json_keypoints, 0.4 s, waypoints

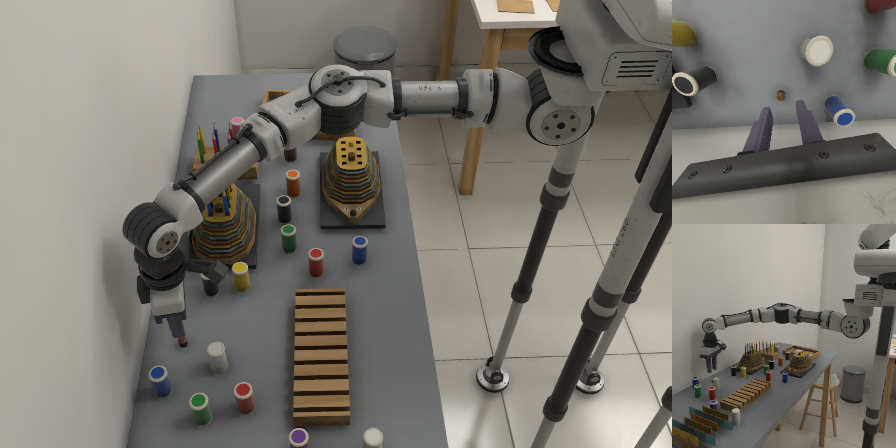R 877 216 77, 0 -1 -100, -16 99 -1, 32. Base. Camera 642 919 1032, -3 -69 -72, -100 4 0
{"arm": {"points": [877.0, 217.2, 197.3, 881.4, 190.5, 77.6, 873.2, 241.6, 77.1]}, "base": [0.0, 0.0, 0.000]}

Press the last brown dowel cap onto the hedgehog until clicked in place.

{"arm": {"points": [880.3, 212.0, 143.3, 884.6, 185.2, 23.6, 876.5, 236.3, 23.1]}, "base": [0.0, -0.2, 0.000]}
